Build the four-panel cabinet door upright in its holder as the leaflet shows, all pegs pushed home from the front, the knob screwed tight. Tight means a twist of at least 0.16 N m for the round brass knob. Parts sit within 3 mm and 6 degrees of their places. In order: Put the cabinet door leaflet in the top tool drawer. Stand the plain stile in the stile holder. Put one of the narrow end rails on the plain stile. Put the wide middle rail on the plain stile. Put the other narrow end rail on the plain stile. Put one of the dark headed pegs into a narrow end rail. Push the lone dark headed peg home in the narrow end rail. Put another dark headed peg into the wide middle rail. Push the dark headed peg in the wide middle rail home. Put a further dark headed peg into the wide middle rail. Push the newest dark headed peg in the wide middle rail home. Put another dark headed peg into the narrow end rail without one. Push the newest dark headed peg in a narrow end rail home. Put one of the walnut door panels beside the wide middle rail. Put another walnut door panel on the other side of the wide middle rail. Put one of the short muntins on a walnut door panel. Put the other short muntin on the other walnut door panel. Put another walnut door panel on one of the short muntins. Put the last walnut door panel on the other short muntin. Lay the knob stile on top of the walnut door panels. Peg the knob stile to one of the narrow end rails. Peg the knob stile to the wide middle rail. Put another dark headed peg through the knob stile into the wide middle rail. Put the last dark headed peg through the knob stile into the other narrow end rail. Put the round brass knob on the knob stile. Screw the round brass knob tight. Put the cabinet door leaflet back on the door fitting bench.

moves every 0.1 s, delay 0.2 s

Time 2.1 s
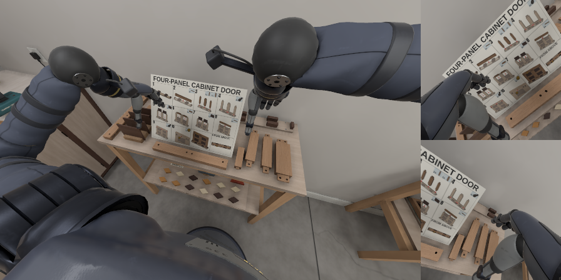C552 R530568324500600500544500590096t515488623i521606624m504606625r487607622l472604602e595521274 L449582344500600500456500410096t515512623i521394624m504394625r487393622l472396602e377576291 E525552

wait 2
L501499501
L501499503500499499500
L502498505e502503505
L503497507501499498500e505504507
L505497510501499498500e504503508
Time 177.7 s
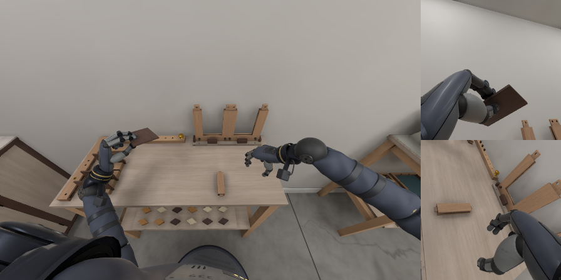C548 R546625326500600501429499571056t515511625i523582626m506582625r490540566l478539559e622587257 L435590338576495565523596481002t515462624i524444626m506444625r490459558l478459553e444636242 E512547

L553473521496504487500e485500501
L554474522493504490500e485500511
L554475523491504493500e491501521
L554475524489504496500e488500530
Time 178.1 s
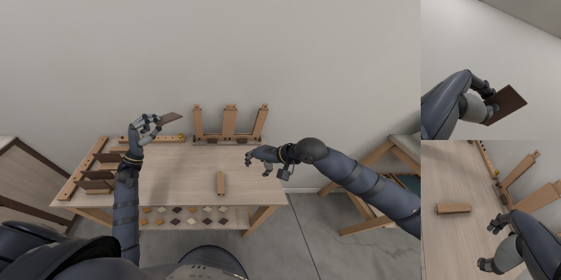C548 R546625326500600501429499571056t515511625i523582626m506582625r490540566l478539559e622587256 L459578346578480560541588475002t515462624i524444626m506444625r490459558l478459553e441636240 E512547

L554475525488503499500e472496543
L554475525487502502500
L552477525486501504500
L550480526485500507500
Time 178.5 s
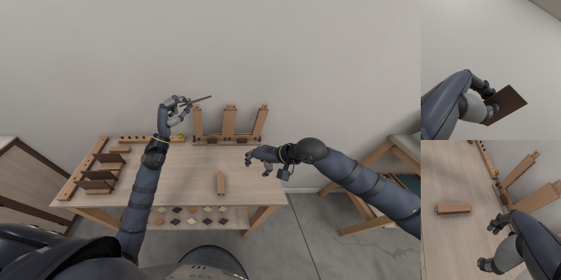C548 R546625326500600501429499571056t515511625i523582626m506582625r490540566l478539559e622587256 L484567356581486557544580458002t515462624i524444626m506444625r490459558l478459553e434636253 E512547

L550484527483499512500
L552486528483497517500
L554487529483496521500
L553490528483495525500
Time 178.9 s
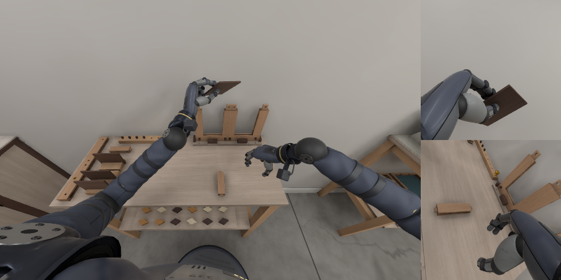C548 R546625326500600501429499571056t515511625i523582626m506582625r490540566l478539559e623587256 L507560367581510558534572440002t515462624i524444626m506444625r490459558l478459553e416619290 E512547

L549494525484493527500
L544498522485492527500
L539502518487491528500
L535507516489490528500e553455520
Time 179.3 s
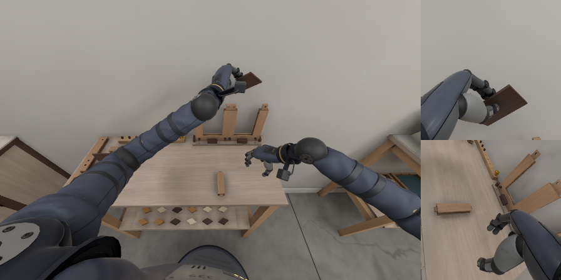C548 R546625326500600501429499571056t515511625i523582626m506582625r490540566l478539559e622587256 L529559378565551556514564425002t515462624i524444626m506444625r490459558l478459553e431596318 E512547

L530511514490489527500
L525514511491488526500
L519517508492489523500
L514517506495491518500e534474498
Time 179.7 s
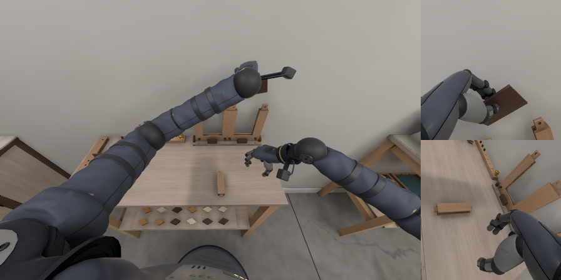C548 R546625326500600501429499571056t515511625i523582626m506582625r490540566l478539559e622587256 L543566385529580552501554416002t515462624i524444626m506444625r490459558l478459553e454578326 E512547

L508516503497493512500e519478499
L502513502498496507500e509485500
L500507501
hold
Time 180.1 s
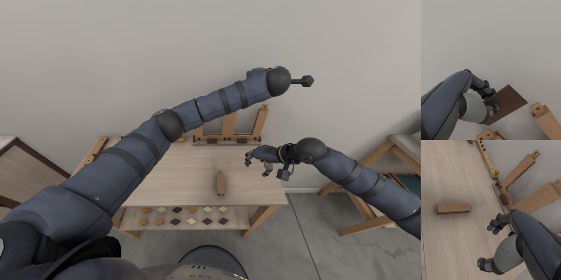C548 R546625326500600501429499571056t515511625i523582626m506582625r490540566l478539559e622587256 L547574386502588548500548412002t515462624i524444626m506444625r490459558l478459553e469567326 E512547

hold
hold
L500505500499499501500
L500510501498498502500e503498499
L500514501e499495501
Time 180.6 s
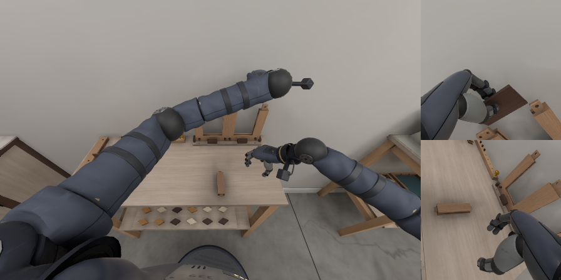C548 R546625326500600501429499571056t515511625i523582626m506582625r490540566l478539559e622587256 L547575387501588547499547412002t515462624i524444626m506444625r490459558l478459553e470566325 E512547

L500515500e496496502
L499511500e497497502
Le500498501
hold
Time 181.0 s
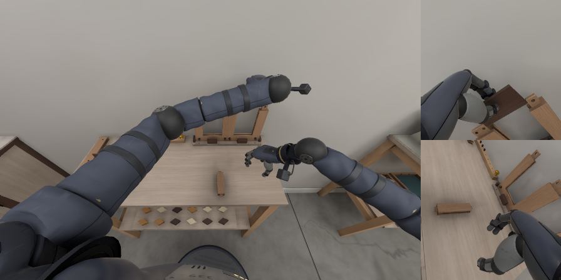C548 R546625326500600501429499571056t515511625i523582626m506582625r490540566l478539559e622587256 L547581387498589546500546411002t515462624i524444626m506444625r490459558l478459553e470565326 E512547

hold
hold
hold
L500501499
L500502499499501501500
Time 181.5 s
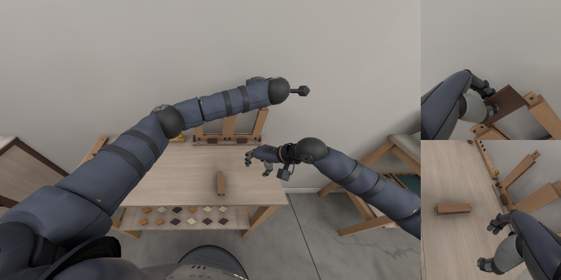C548 R546625326500600501429499571056t515511625i523582626m506582625r490540566l478539559e622587256 L547581387498589546500546411002t515462624i524444626m506444625r490459558l478459553e469564326 E512547

L500503499
L500502500500500500500t501494498r500499500
L500502499
hold
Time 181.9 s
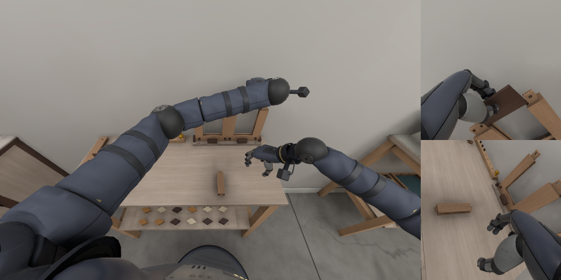C548 R546625326500600501429499571056t515511625i523582626m506582625r490540566l478539559e622587256 L547582387498589545499545411002t515462624i524444625m506444625r490458558l478459553e469564326 E512547

L500500499499500500500
L500500499498500500500e500493501
L499499502493500500500e500486501
L498498507489500500500e503481501
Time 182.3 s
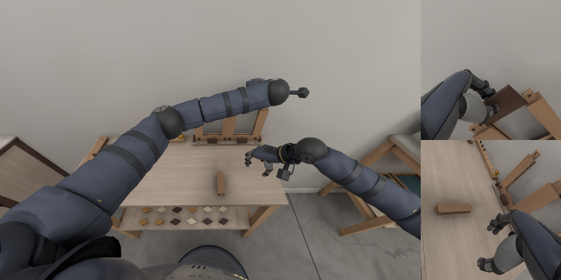C548 R546625326500600501429499571056t515511625i523582626m506582625r490540566l478539559e622587256 L548583386498590544499544410003t515462624i523445625m506444625r490458558l478459553e470564326 E512547

L501498509487500500500e508479499
L502499509488500500500e510481498
L500499508490500500500e507486498
Re500498499 L498500506492500500500e505490498
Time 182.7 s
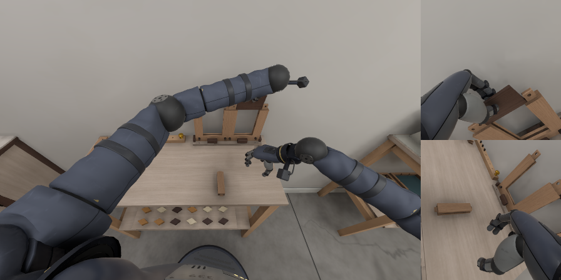C548 R546624326500600501429499571056t515511625i523582626m506582625r490540566l478539559e622587256 L548582389498596527499527404003t515462624i523445625m506444625r490458558l478459553e472555326 E512547

Re500500499 L498501505494500499500e504492498
L500502504496500499500e503495498
L501502502498500500500e502497498
hold
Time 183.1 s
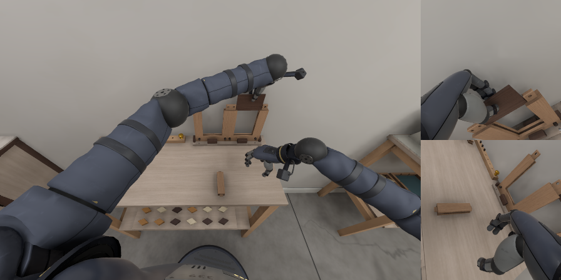C548 R546625326500600501429499571056t515511625i523582626m506582625r490540566l478539559e622587256 L547583391498598518499518402003t515462624i523445625m506444625r490458558l478459553e474552325 E512547

hold
hold
hold
hold
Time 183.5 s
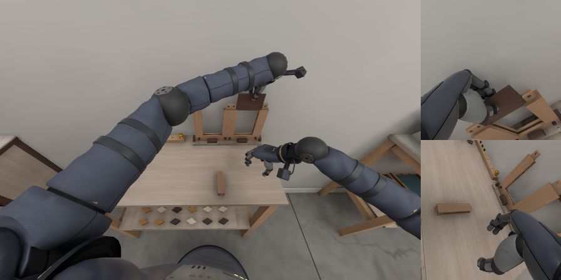C548 R546624326500600501429499571056t515511625i523582626m506582625r490540566l478539559e622587256 L548583391498599517499517401003t515462624i523445625m506444625r490458558l478459553e475551325 E512547

L500512500e499501501
L500524500e496505501
L499531500e495512501
L499534500499500499500e497516501
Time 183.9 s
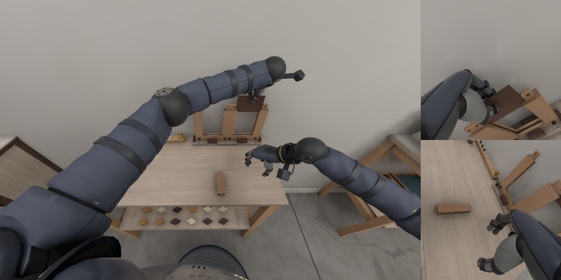C548 R546626326500600501429499571056t515511625i523582626m506582625r490540566l478539559e622587256 L548589391498598517499517401003t515462624i523445625m506444625r490458558l478459553e474553325 E512547

L499534500
L499533500
L500533500
L500534500
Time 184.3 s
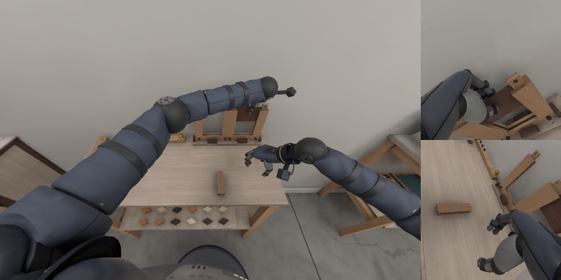C548 R546625326500600501429499571056t515511625i523582626m506582625r490540566l478539559e622587256 L547604391499599516500516401003t515462624i523445625m506444625r490458558l478459553e473560325 E512547

L499534500
L500533499
L500527500499500500500
L500521500
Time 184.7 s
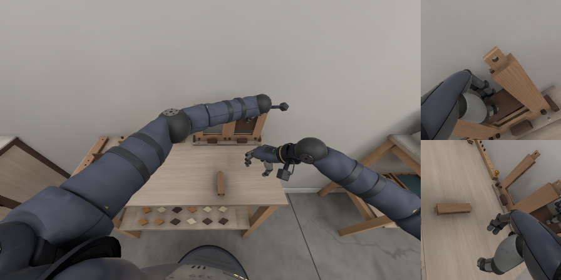C548 R546625326500600501429499571056t515511625i523582626m506582625r490540566l478539559e622587256 L547619391499599516499516401003t515462624i523445625m506444625r490458558l478459553e474568324 E512547

L499515500
L499510499
L499505500
L500502500
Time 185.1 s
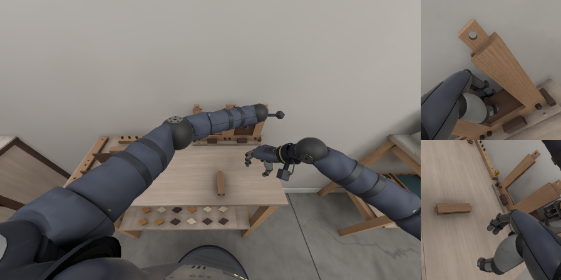C548 R546625326500600501429499571056t515511625i523582626m506582625r490540566l478539559e622587256 L547626391499599515499515401003t515462624i523445625m506444625r490458558l478459553e476571322 E512547

hold
L499500500
hold
L500500500t500495499
Lt500498500i500501500m500501500
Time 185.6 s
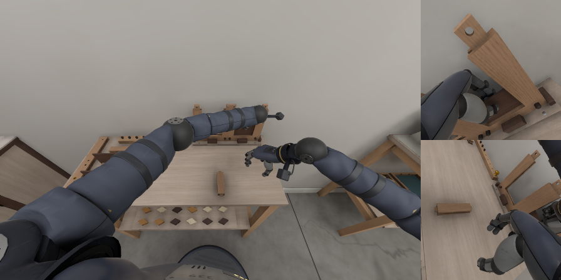C548 R546625326500600501429499571056t515511625i523582626m506582625r490540566l478539559e622587256 L547627391499599515499515401002t516462624i523445625m506444625r490458558l478459553e476572322 E512547

L499500500t500501500i500499500m500499500
Lt500502500i500498500m500498500
L500501500t500503500i500496500m500496500
Lt500504500i500495500m500495500
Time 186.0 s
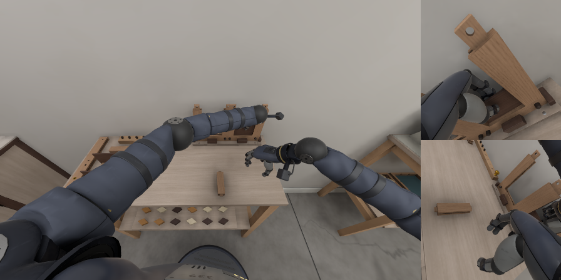C548 R546625326500600501429499571056t515511625i523582626m506582625r490540566l478539559e622587256 L547626391499599515499515401005t515463625i524444626m506443625r490458558l478459553e476572322 E512547

Lt500505500i500494500m500495500r500502503l500502502
L500499500i500496500r500503504l500501504
Li500498500r500501506
Ll500500503
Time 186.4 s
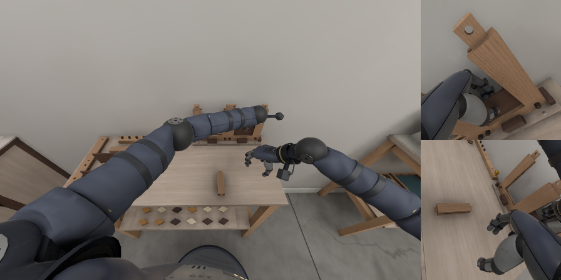C548 R546625326500600501429499571056t515511625i523582626m506582625r490540566l478539559e622587256 L547627391499599515500515401015t515468624i524438626m506438625r490459559l478460554e476572322 E512547

Lr500499503
Lr500500502l500500502
R498499500500501500500 L500498500r500500502l501500501
R488495500500504500500 L500487499l501500501
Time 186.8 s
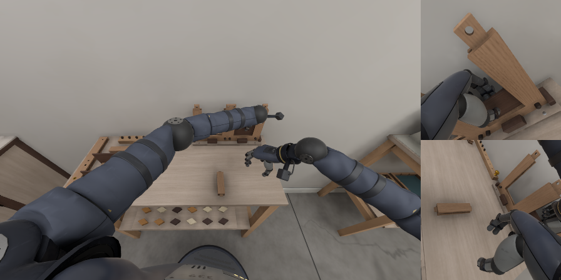C548 R546625326500600501429499571056t515511625i523582626m506582625r490540566l478539559e622587256 L547627391499599515499515401017t515469624i524437626m506437625r490460564l478460558e476572322 E512547

R475491499500507500500 L500476496
R460486499500511500500 L499474483l500501501
R450482500500514499500 L497477469
R447481499500515499500 L487483464e472493510
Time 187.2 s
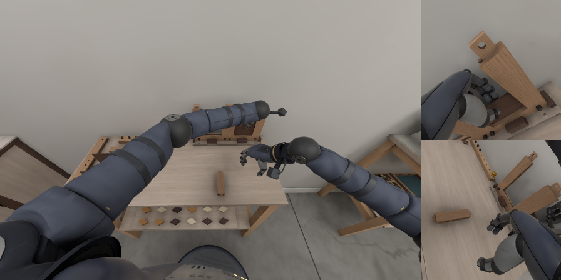C548 R538622326500600501435499576056t515511625i523582626m506582625r490540566l478539559e619588260 L547620390499599515500515401017t515469624i524437626m506437625r490460566l479460559e474570323 E512547

R449482499500514500500 L473490465500500500500
R459485499500512500500 L455498475500499500500
R470489500500509500500 L441503485
R484495500 L435506490e434504501
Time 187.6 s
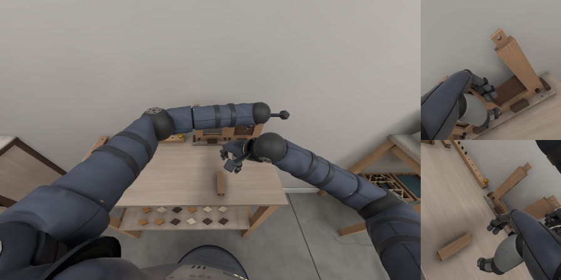C548 R516615326500600500453500588056t515511625i523582626m506582625r490540566l478539559e603592278 L539613375499599517499517401017t515469624i524437626m506437625r490460566l478461559e462567328 E512547

L435507490e434500496
R501500499500500500500 L436506489500500500500e434501490
L436506489e436499485
L434506490
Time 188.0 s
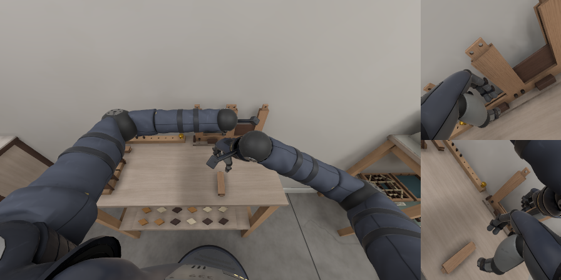C548 R511613326500600500458500591056t515511625i523582626m506582625r490540566l478539559e595593284 L512616371500599517500517401017t515469624i524437626m506437625r490460566l478461559e435569328 E512547

L434506491
R499499500 L434506490
L435506489e444492463
L436506489500499500500e446489458
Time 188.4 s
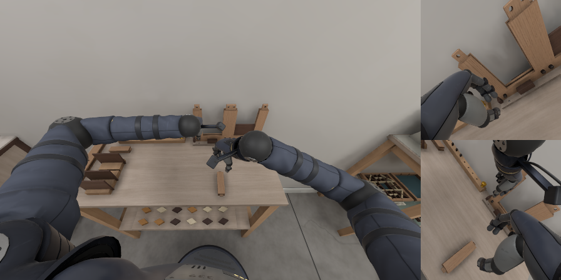C548 R511613326500600500458500591056t515511625i523582626m506582625r490540566l478539559e595593284 L483618367500598517500517402017t515469624i524437626m506437625r490460566l478461559e407569320 E512547

L437505490501499500500e451488454
L437505490
L436505490
L436505490
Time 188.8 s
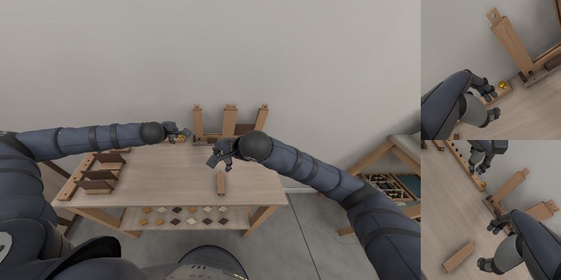C548 R511612326500600500458500591056t515511625i523582626m506582625r490540566l478539559e594593284 L455620363500598518501518402017t515469624i524437626m506437625r490460566l478461559e383565302 E512547

L436505490
L436505491501500500500
L436505490
L436505490
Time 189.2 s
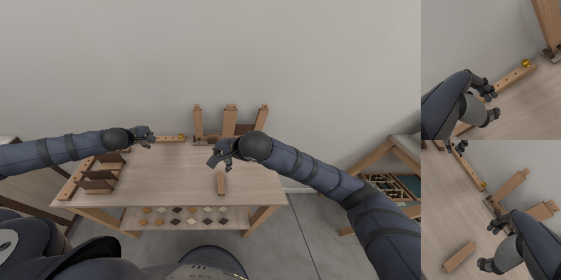C548 R511613326500600500458500591056t515511625i523582626m506582625r490540566l478539559e595593284 L426623359500598518501518402017t515469624i524437626m506437625r490460566l478461559e368559279 E512547

L436505490e493486460
L438505491e496489466
L442504491
L453504493
